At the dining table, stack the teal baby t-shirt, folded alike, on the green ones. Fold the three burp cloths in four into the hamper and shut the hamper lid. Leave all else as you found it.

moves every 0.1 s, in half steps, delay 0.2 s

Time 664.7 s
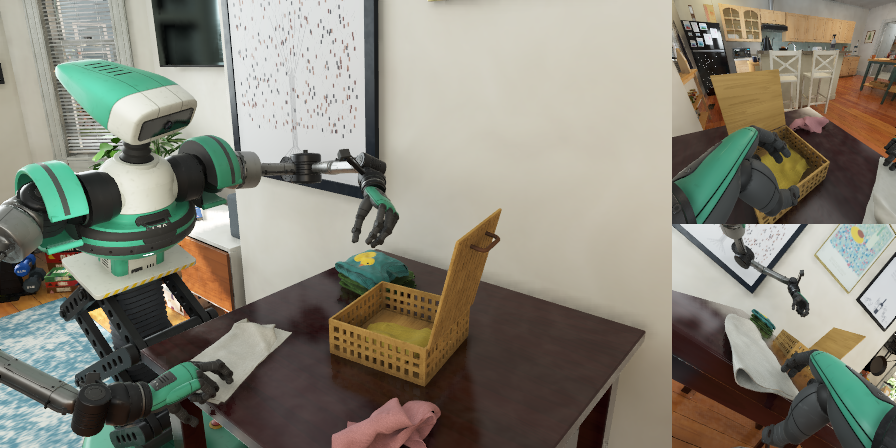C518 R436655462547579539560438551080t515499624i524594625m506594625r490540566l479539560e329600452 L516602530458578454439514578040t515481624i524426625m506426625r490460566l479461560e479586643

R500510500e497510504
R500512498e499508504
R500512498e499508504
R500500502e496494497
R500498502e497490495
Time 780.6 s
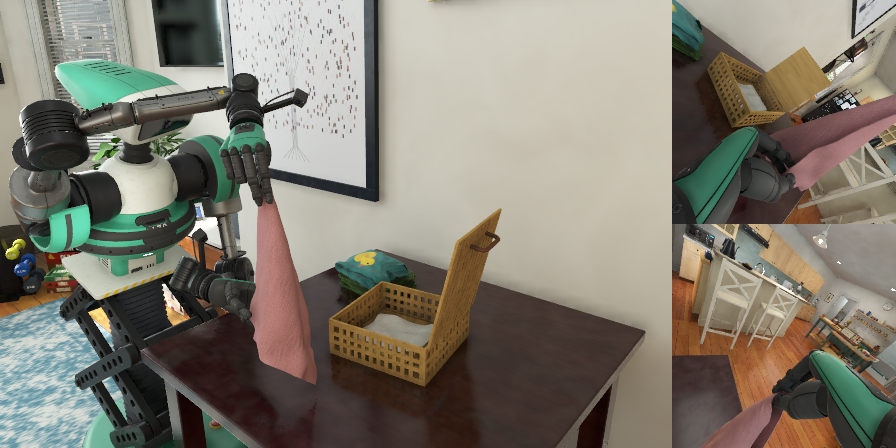C518 R470559464514595473500472404000t517540625i524551626m506546625r489543556l478542551e382532475 L459617474532508406407482467002t516463624i524447626m506446625r490460566l479461560e428648586

Lt500494500m500505500
Lt500493499i499502499m500502499
Lt501489497i497505499m499506497r500500499l500500499
Lt501482493i496508497m499509495r500500497l500500497
Lt502479491i496511496m498512494l501500497
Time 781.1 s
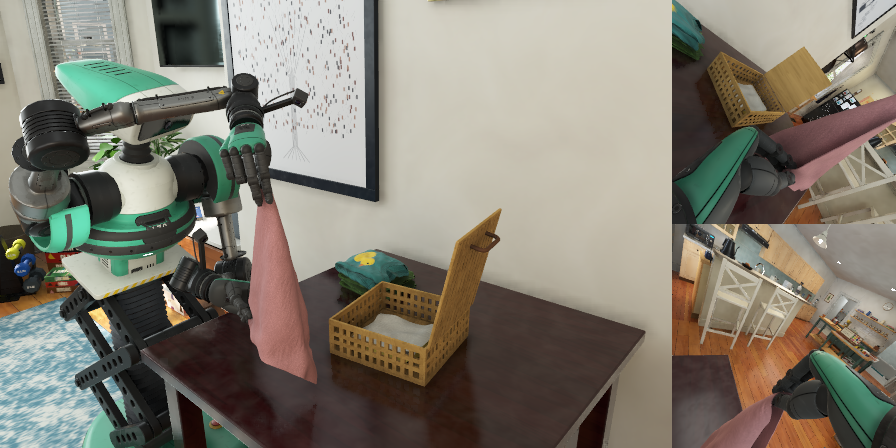C518 R470559464514595473500472404000t517540625i524551626m506546625r489543556l478542551e382532475 L459617474532508406407483467000t515462626i525450626m507450627r490460566l479461560e428648586

Lm498511494r500500497
Lr500500497l501499497
Lr500500497
Lr500500497l500500498
Lr500500497l500500498
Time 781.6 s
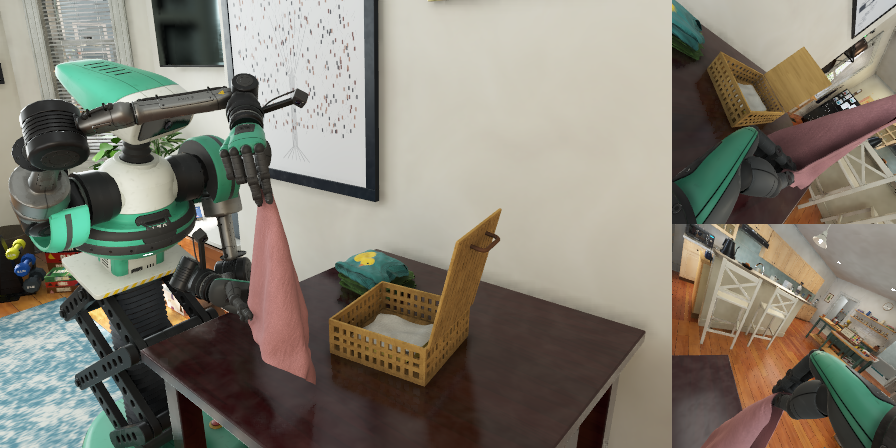C518 R470559464514595473500472404000t517540625i524551626m506546625r489543556l478542551e382532475 L459617474532508406407482467000t514461625i524451625m504452626r490460562l479461556e428648586

Ll500500498
Lr500499498l500499498
R498500500 L500502500
R496498499 L506496503502504500500r500499499l500499499
R492496497 L513490508506508499500r499499499l500499499
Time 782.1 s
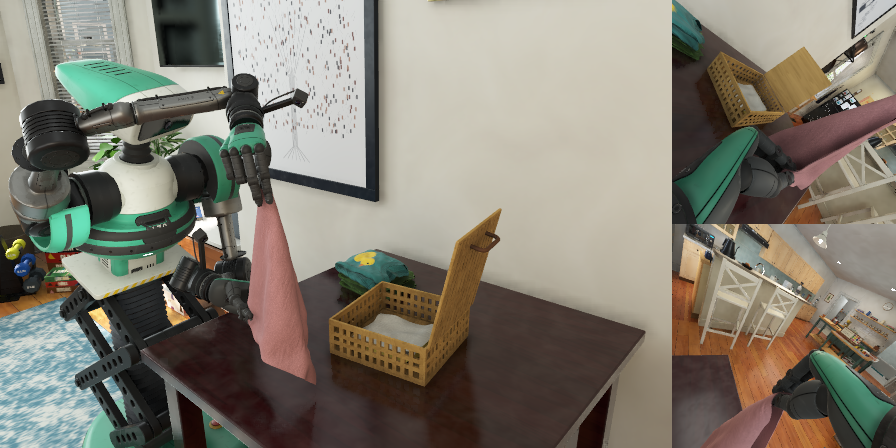C518 R470559464514595473500472404000t517540625i524551626m506546625r489543556l478542551e382532475 L459617474532508406407482467000t514461625i524451625m504452626r490460558l479460552e428648586

R487494494 L520484514511512498500
R485492493500498498500 L524480514513516498500r500499499l500499499e538496515
R483490493 L527476517513520498500r500499499e560490515
R481490491502498498500 L529474519514522499500r500498499e574482517
R481492491502498498500 L531472520517522497500e569480514
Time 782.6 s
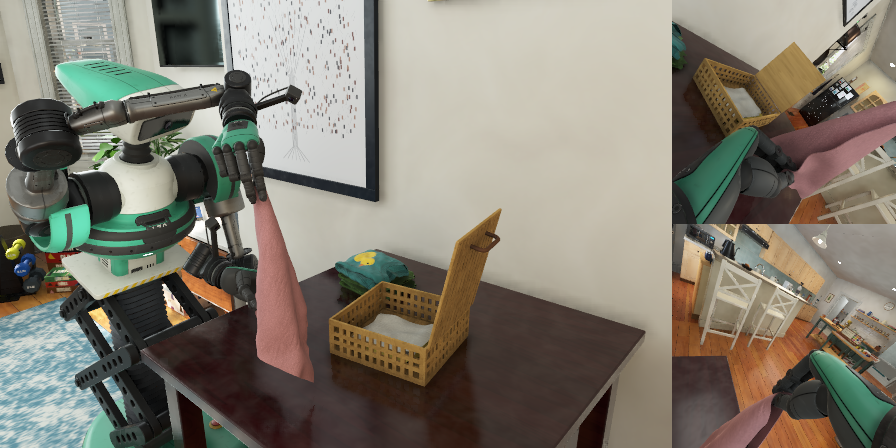C518 R467557462515595473500472404000t517540625i524551626m506546625r489543556l478542551e379532474 L462614476524514404405485474000t514461625i524451625m504452626r490459557l478458551e434647588

R481494493500498498500 L529472517517522497500e557478510
R481496493500498498500 L528474515517522497500e551478509
R481494491502498498500 L528474515517522497500e550476507
R481496491502498498500 L526474515517520497500e550474505
R483498493500498498500 L524474514515520497500
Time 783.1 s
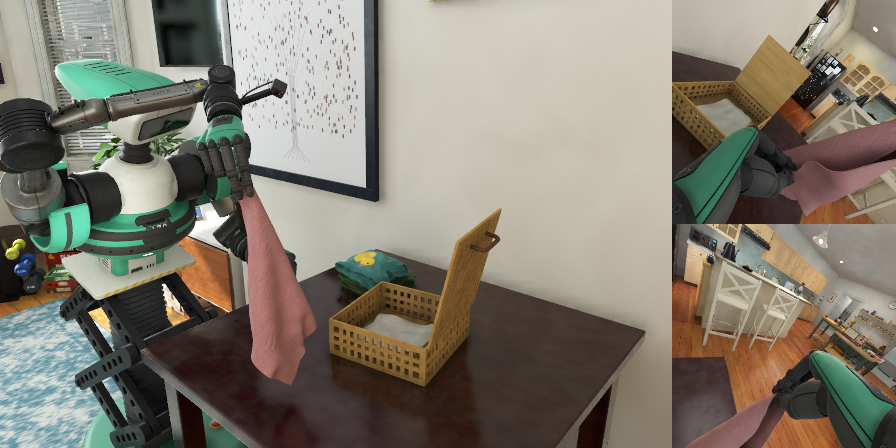C518 R462554460517595474501473404000t517540625i524551626m506546625r489543556l478542551e373531470 L470606481502530405401490494000t514461625i524451625m504452626r490457556l478458551e450642593

R483498493500498498500 L522474512515522497500
R483498493502498498500 L521476510516522499500
R483498493502498498500 L519476509516522499500
R483500493500498498500 L515476507517522497500
R485500493500498498500e478496496 L513478506517522497500
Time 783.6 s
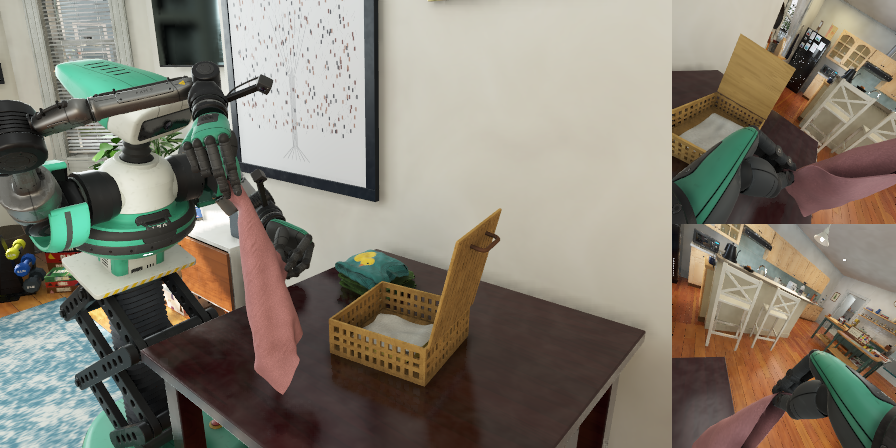C518 R458553457520595476503475403000t517540625i524551626m506546625r489543556l478542551e368531467 L476599485485544412401492513000t514461625i524451625m504452626r490457556l478458551e462635595

R485500495502498498500 L511478504517522497500
R485502495502496498500 L508476503516520493500
R485502493503494496500 L506476501514518490500
R485504493503494494500 L504478499514518488500
R483506493505494493500 L504478499515518486500
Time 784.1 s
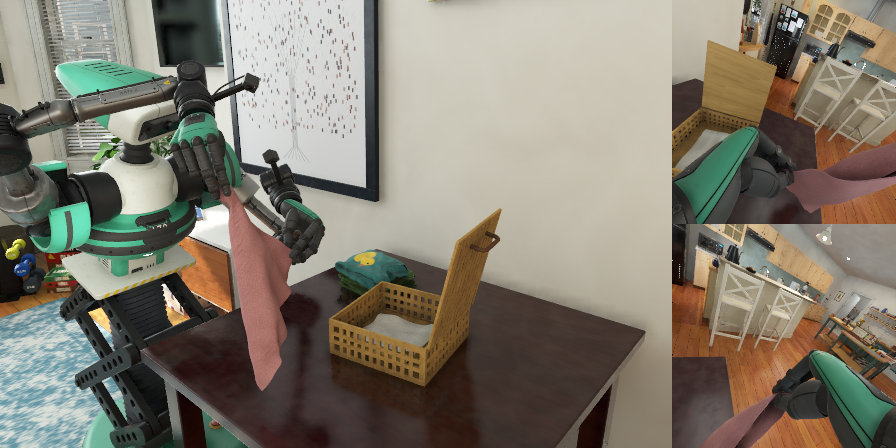C518 R454553456522595478505476403000t517540625i524551626m506546625r489543556l478542551e362532465 L479593487471558424405493531000t514461625i524451625m504452626r490457556l478458551e472626592

R485508493505492493500 L502478500515518486500
R485510493505492493500 L502478500515518486500
R485512493505492493500 L502478500515518484500
R485512493503492494500 L502476498513518484500
R485514493503492494500 L502476498513520486500
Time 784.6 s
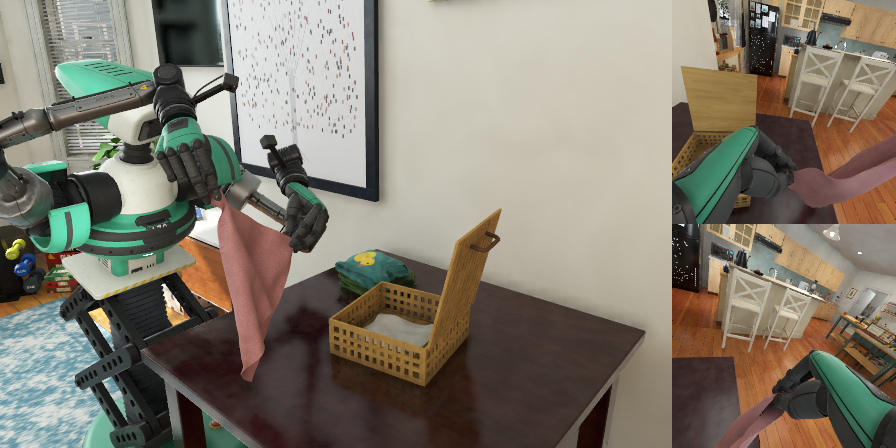C518 R450554454530594484510480403000t517540625i524551626m506546625r489543556l478542551e354535460 L480587487467572438411499546000t514461625i524451625m504452626r490457556l478458551e478617587

R485514493505494493500 L502478500513520486500
R485516493505494493500 L500480500513518486500
R485518493505492493500 L500480498515518486500
R485518495505492493500 L500480498515518486500
R487518496505492495500 L500482498513516486500
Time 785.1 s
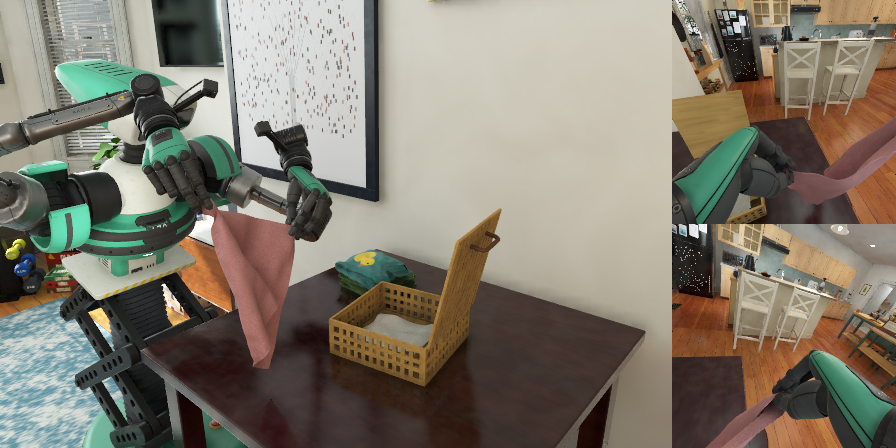C518 R446558452537592490516483403000t517540625i524551626m506546625r489543556l478542551e346540456 L480581487468583454421504562000t514461625i524451625m504452626r490457556l478458551e483607583

L500490500508510491500
R498504500
hold
hold
L500500500
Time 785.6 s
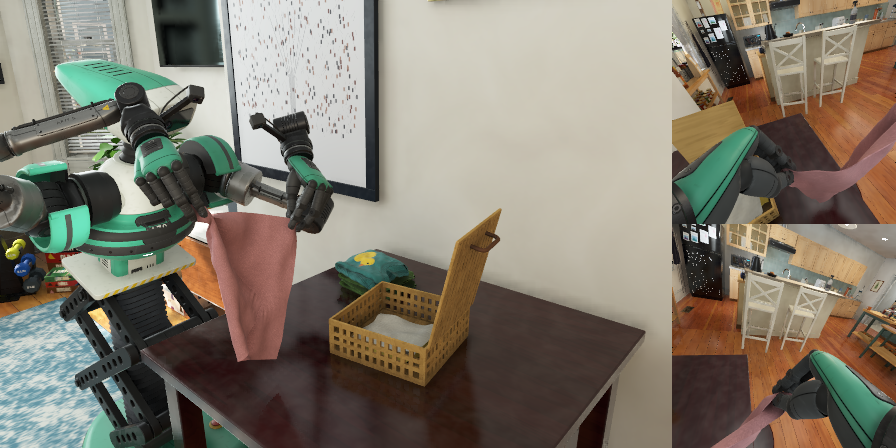C518 R444560451540591494520485403000t517540625i524551626m506546625r489543556l478542551e340544454 L480577488471589464428504569000t514461625i524451625m504452626r490457556l478458551e484601579

R496504499500500498500 L500498500501502496500
R492512499503496496500 L498490500508510491500
R488518498503492494500 L498484498512516488500
R487520496505492493500e468514496 L498482498513518486500
R489520496505494493500 L498484498513518484500
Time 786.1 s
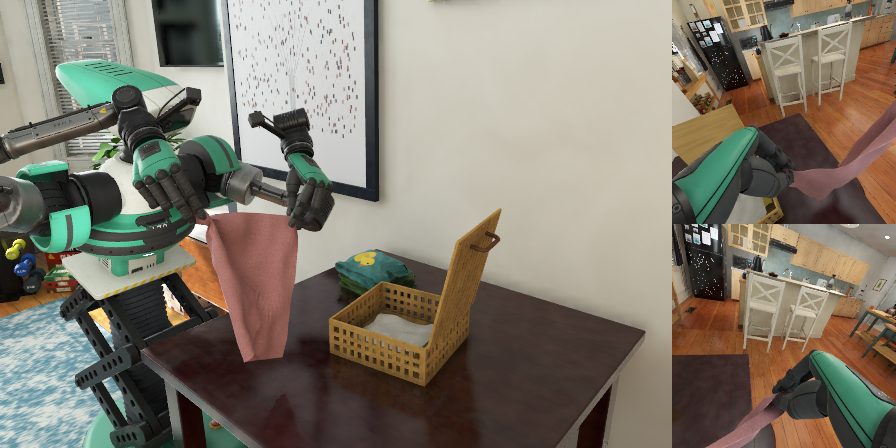C518 R443562451542591496521486403000t517540625i524551626m506546625r489543556l478542551e339545454 L481576488473591469432505573000t514461625i524451625m504452626r490457556l478458551e485599578

R490520498505492493500 L498484498515518484500
R492522501505492493500 L498486498515518486500
R492520501503492492500 L500486498513518486500
R492520501503492492500 L498488498513518484500
R491520503505492493500 L496488499509518483500
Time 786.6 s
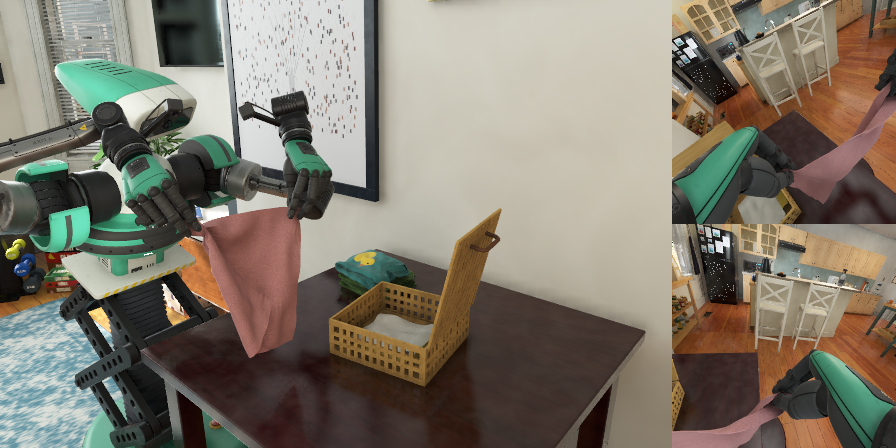C518 R441567451548588503527488404000t517540625i524551626m506546625r489543556l478542551e331551452 L481571487482597485446502584000t514461625i524451625m504452626r490457556l478458551e485589573

R493520503507492493500 L496490499505518483500
R495522503507490493500 L496490499501518482500
R495522503508490491500 L496490497500518480500
R495522505508490491500 L494490497498518479500
R495522505508490491500 L492492497498518479500
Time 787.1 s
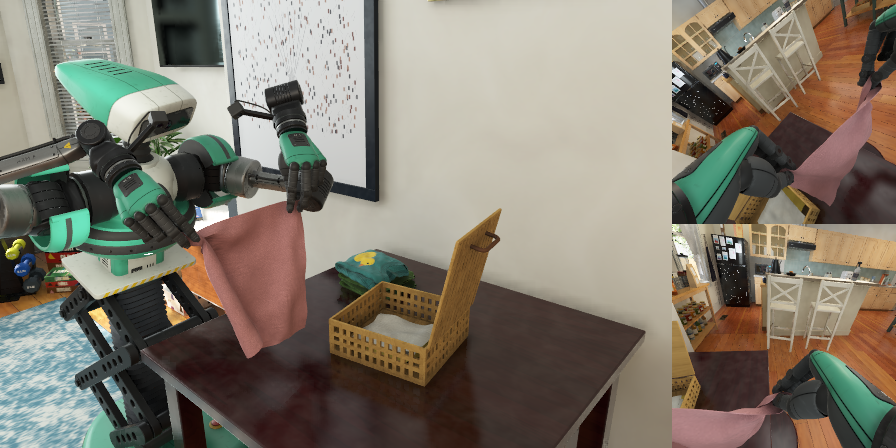C518 R439572452553584512535492407000t516540625i524551626m506546625r489543556l478542551e324557452 L480568487496600493462505592000t514461625i524451625m504452626r490457556l478458551e485583571

R497524506508490491500 L492492497497518481500
R499526506508490491500 L492492497499518482500
R499526508507490493500 L492492497500518480500
R499526508507490493500 L491492494498518479500
R499526508508490491500 L489492494497518481500
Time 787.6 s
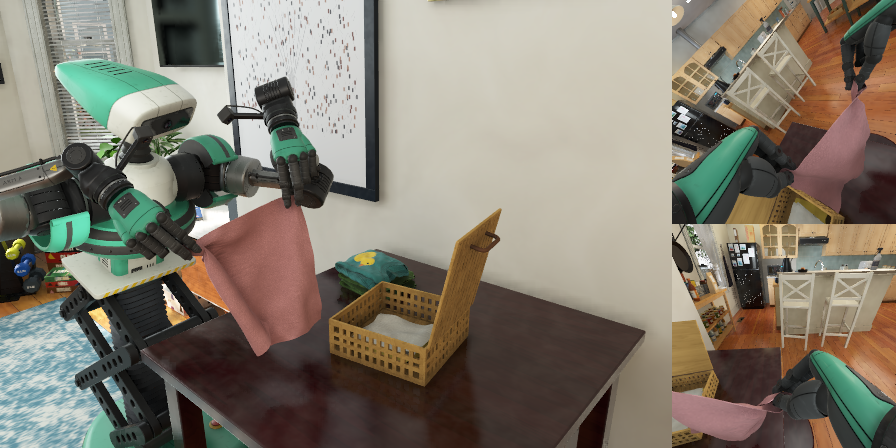C518 R439578454558578523543495410000t516540625i524551626m506546625r489543556l478542551e318563453 L479565486514599491480511597000t514461625i524451625m504452625r490457556l478458551e485581571

R499528508508490491500 L489492492497518481500
R500530510508490491500 L489494492498518479500
R500528510508490491500 L489494492498516479500
R502528511508490491500 L487494492500516480500
R502530511508490491500 L487496492500518480500
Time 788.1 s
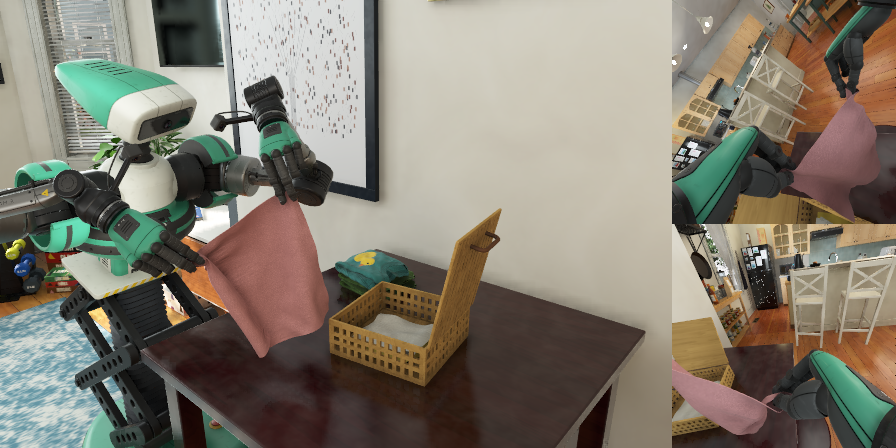C518 R439584457561571534551498414000t516540625i524551626m506546625r489543556l478542551e313568454 L477562483531594486499515599000t514461625i524451625m504452625r490457556l478458551e485580571

R502532513508488491500 L487496492497520481500
R504532513508490491500 L488496490497518481500
R504532513508490491500 L486498489500518480500
R503532515508490491500 L486498489500518480500
R505532515507490493500 L486498489497518481500
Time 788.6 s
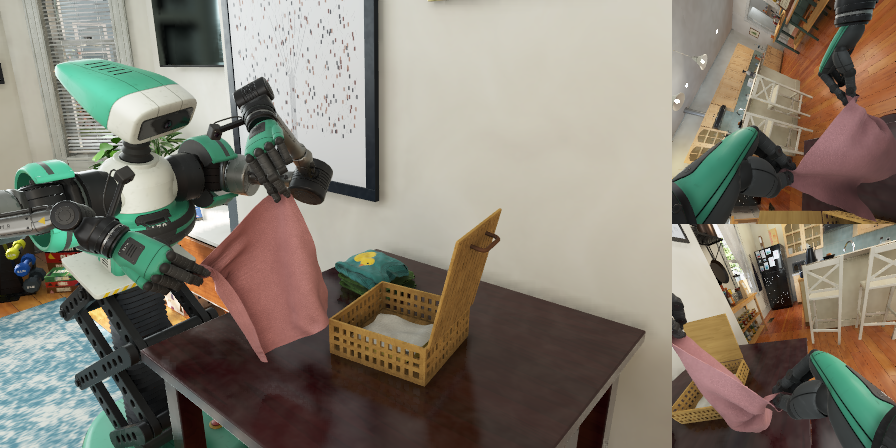C518 R440592460563563545559499419000t516540625i524551626m506546625r489543556l478542551e310572455 L475560480545587478519515597000t514461625i524451625m504452625r490457556l478458551e485579570

R507532516507490493500 L488500490497518481500
R506530513505492493500 L489500492499516482500
R504528511505492493500 L489500492499514486500
R504522511505494495500 L491500494498510487500
R503516509503496496500 L494502497499506492500
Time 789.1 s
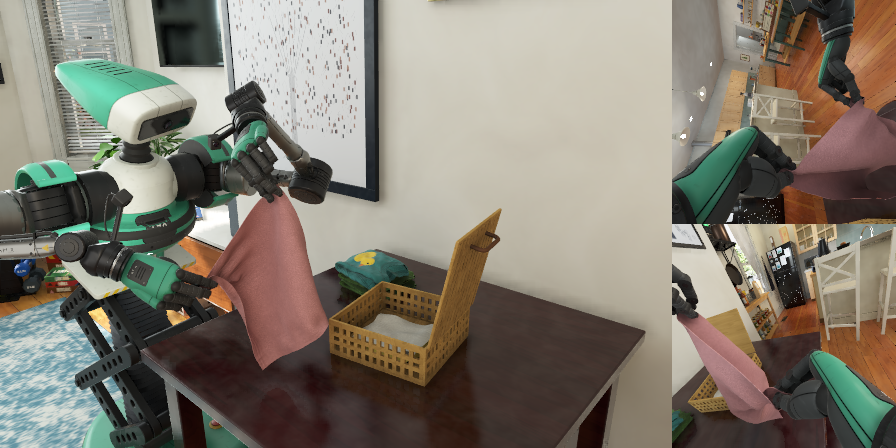C518 R441599465563556555566500425000t516540625i524551626m506546625r489543556l478542551e309574455 L472559477556577469536511593000t514460625i524451625m504452625r490457556l478458551e485578570

hold
L498502500500502500500
hold
hold
hold
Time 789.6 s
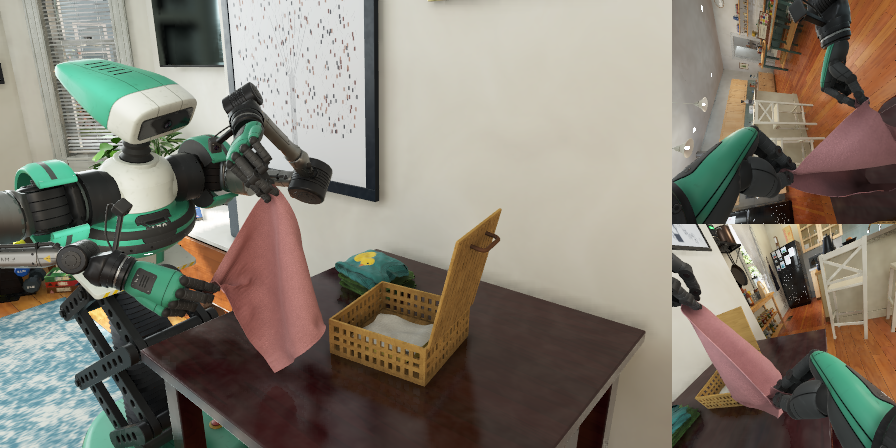C518 R441602466562553557568500426000t516540625i524551626m506546625r489543556l478542551e310575455 L470559476558574466541509591000t513460625i524451625m504452625r490457556l478458551e485578570

hold
hold
hold
hold
hold
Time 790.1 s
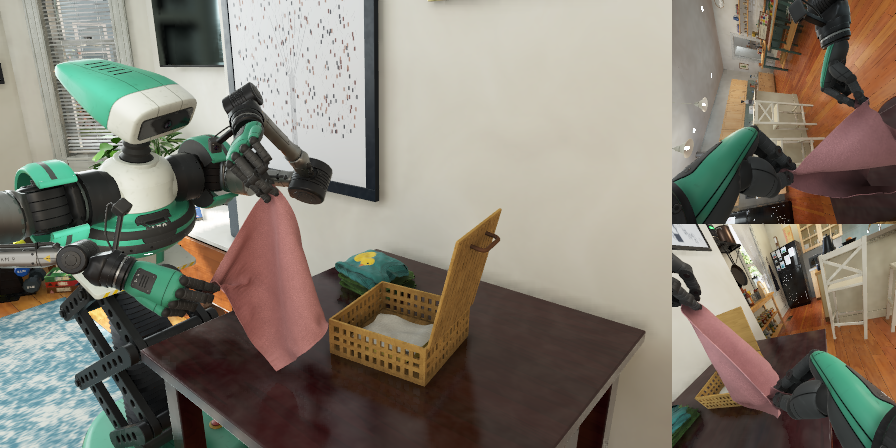C518 R441602466562553557568500426000t516540625i524551626m506546625r489543556l478542551e310575455 L471559476558574466541509591000t513460625i524451625m504452625r490457556l478458551e485578570

hold
hold
hold
hold
hold
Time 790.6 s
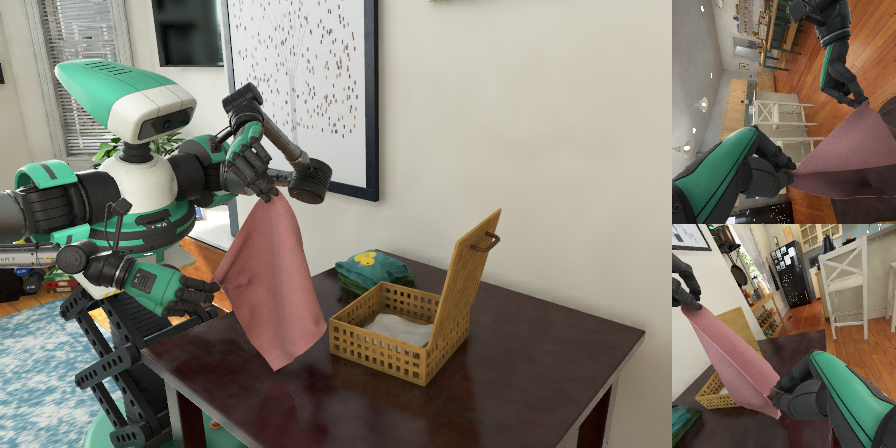C518 R441602466562553557568500426000t516540625i524551626m506546625r489543556l478542551e310575455 L471559476558574466541509591000t513460625i524451625m504452625r490457556l478458551e485578570

hold
R502504502t500517493i498492497m500496496r500500501l500500501
Rt499502498i500504500m501509500r500499502l500500503
R502506502t499485499i501516501m501523501r500499505l500499505
R502506502t499479500i501522500m500527502r500498505l501498504
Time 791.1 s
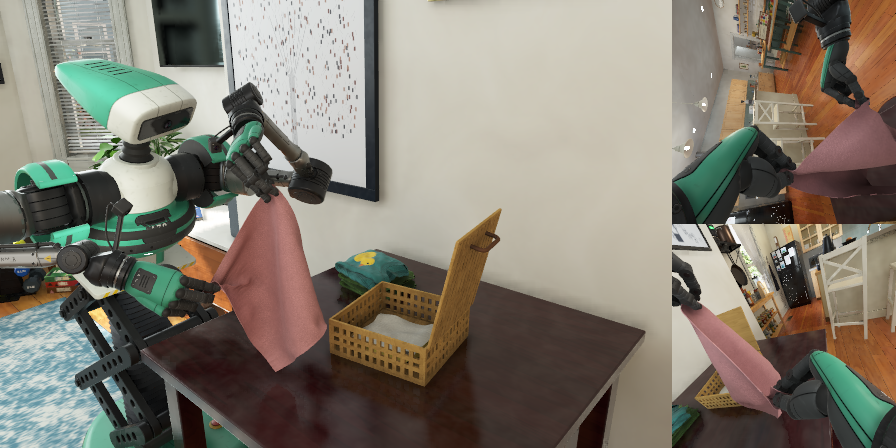C518 R442602466562553557568500426000t516540625i524551626m506546625r490543556l478542551e310575455 L470559476558574466541509591000t513460625i524451625m504452625r490457556l478458551e485578570

R502506502t499479500i500519499m500521500l501499503
R502506502t499490499i499511498m500509499r500500502
Rt500497500r500500502l500500502
R502504502r500500502
R502506502r500500502l500500502
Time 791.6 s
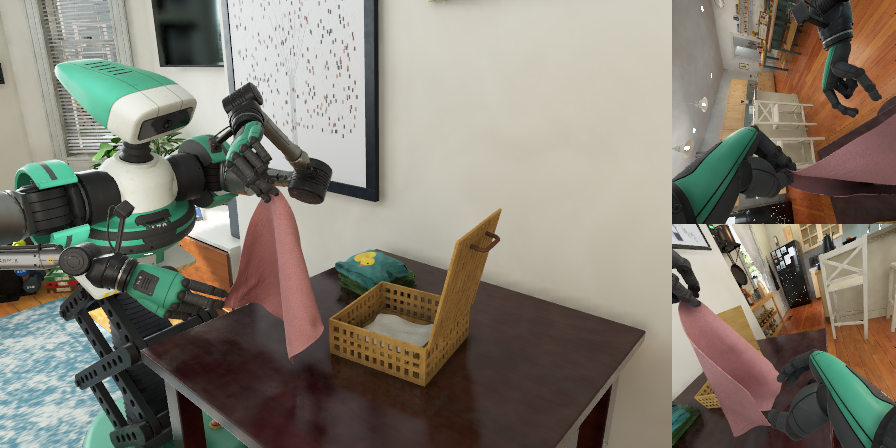C518 R442603466562553557568500426040t515519624i524574625m506575625r490541562l478540556e310575455 L471559476558574466541509591000t513460625i524451625m504452625r490457556l478458551e485578570

Rr500500502
R500504502l501500501
Rl501499501
Rr500499501
hold
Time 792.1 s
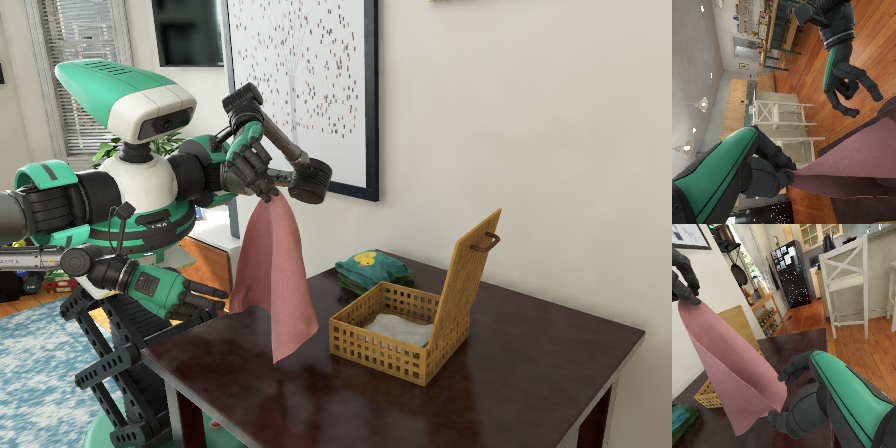C518 R442604467562553557568500426041t515519625i523575625m506575625r490541565l478540559e310575455 L471559476558574466541509591000t513460625i524451625m504452625r490457556l478458551e485578570

hold
hold
hold
hold
Re498512502
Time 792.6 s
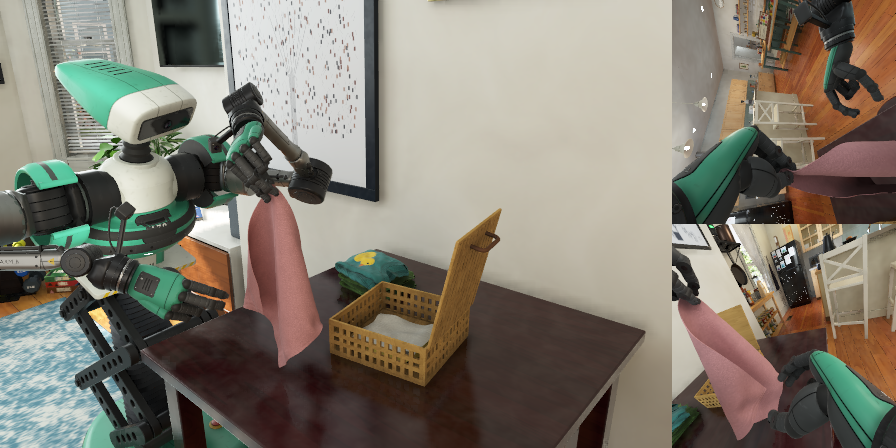C518 R442604467562553557568500426041t515519625i523575625m506575625r490540566l479539560e310575455 L471559476558574466541509591000t513460625i524451625m504452625r490457556l478458551e485578570

hold
R500504500e502514500
Re502516500
Re502518500
Re500518502 Le502488502
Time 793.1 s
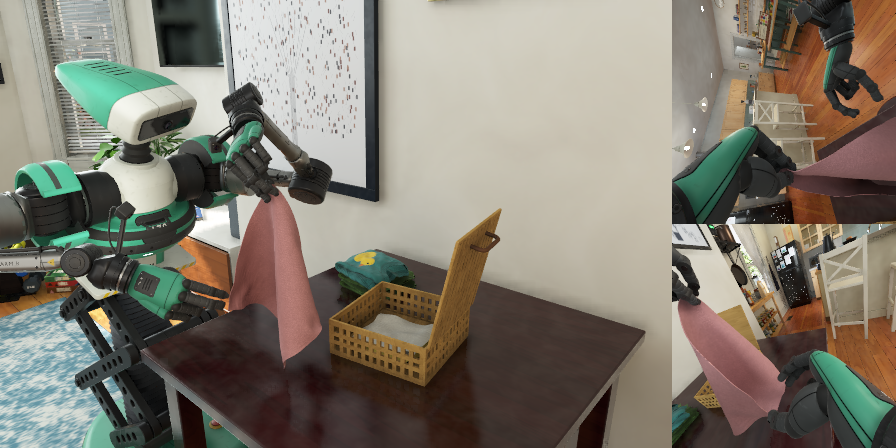C518 R442604467562553557568500426041t515519625i523575625m506575625r490540566l479539560e310578455 L471559476558574466541509591000t513460625i524451625m504452625r490457556l478458551e485579570

hold
Re500516502
Re500524502
L500502500
Re500520502
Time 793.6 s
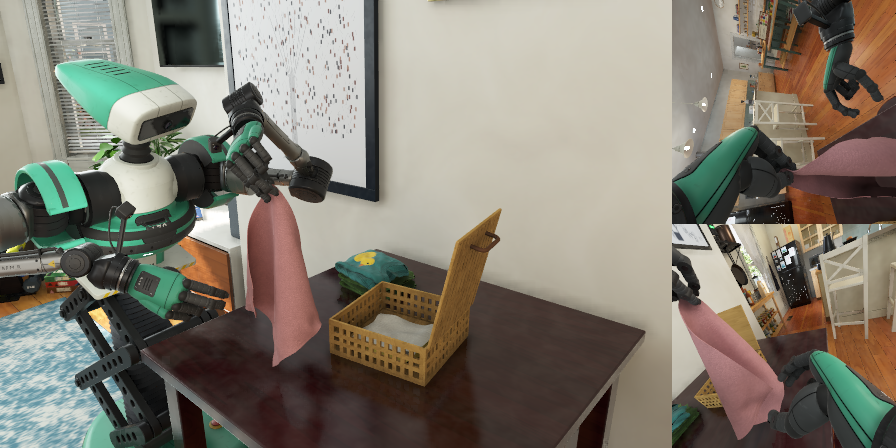C518 R442604467562553557568500426041t515519625i523575625m506575625r490540566l479539560e310583455 L471559476558574466541509591000t513460625i524451625m504452625r490457556l478458551e485578570

R502500502e504528503
Re504530503
R500502502e508530503
Re507538505
R500502502500498500500e509544508
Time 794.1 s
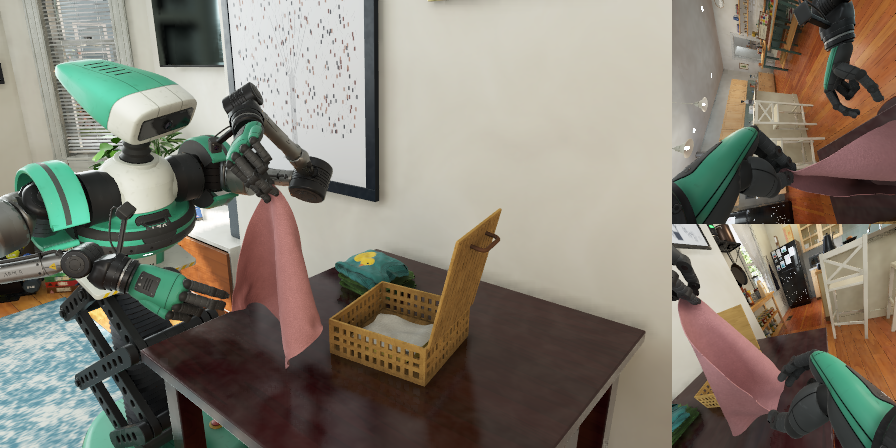C518 R442604467562553557567500426041t515519625i523575625m506575625r490540566l479539560e311589456 L471559476558574466541509591000t513460625i524451625m504452625r490457556l478458551e485578570

Re512550510
Re516558513
R502502502e521566518
R498502498e517552517
R493500493500500498500e500520510
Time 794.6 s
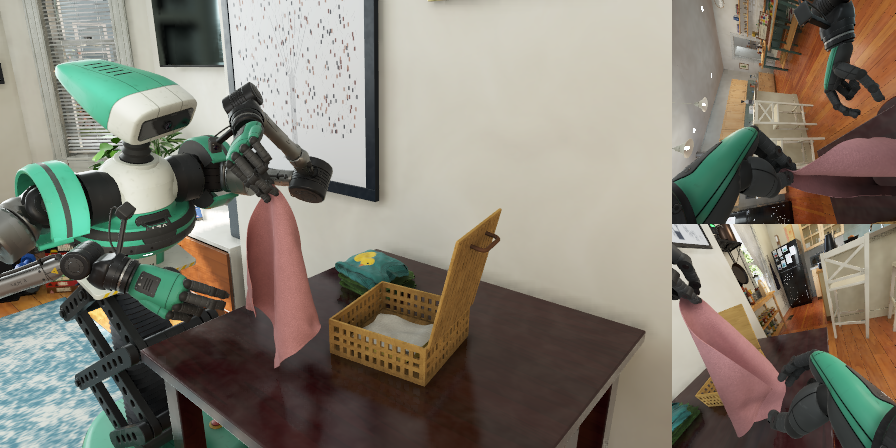C518 R442604467562553558568500427041t515519625i523575625m506575625r490540566l479539560e313602459 L471559476558574466541509591000t513460625i524451625m504452625r490457556l478458551e485578570

R486502487
R483500483503502496500
R479500480505502495500
R479500482
R480502484505502497500
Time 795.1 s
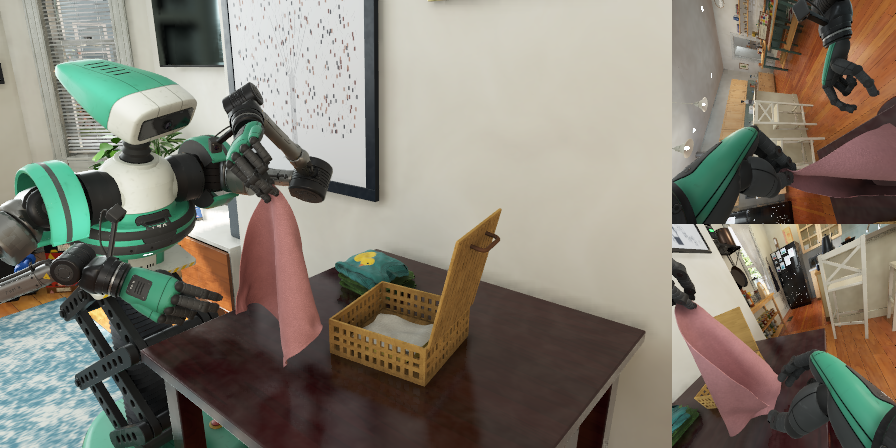C518 R439603463564551558567500426041t515519625i523575625m506575625r490540566l479539560e312608462 L471559476558574466541509591000t513460625i524451625m504452625r490457556l478458551e485578570

R482502487505502493500
R483506491506502491500
R485510493508506489500
R487516496510508488500
R486522498513508486500
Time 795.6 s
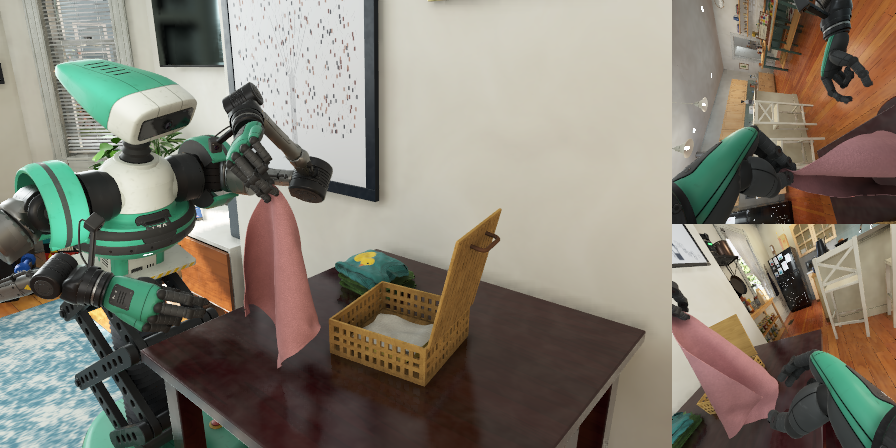C518 R434604460568544559566499425041t515519625i523575625m507575625r490540566l479539560e306606465 L471559476558574466541509591000t513460625i524451625m504452625r490457556l478458551e485578570

R488526500513506486500
R489528502510506488500
R491526503508506491500
R493522503505504493500
R495514503503502494500
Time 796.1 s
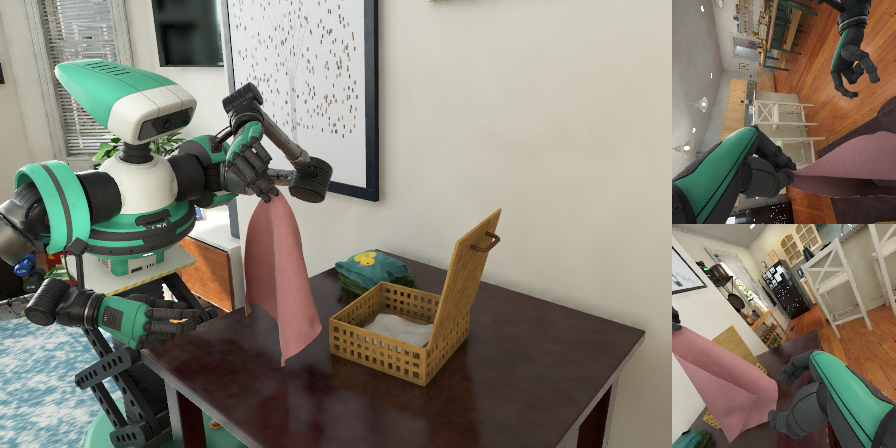C518 R431609459576529557560500420041t515519625i523575625m506575625r490540566l479539560e301614474 L471559476558574466541509591000t513460625i524451625m504452625r490457556l478458551e485578570

R498508502
hold
hold
hold
hold
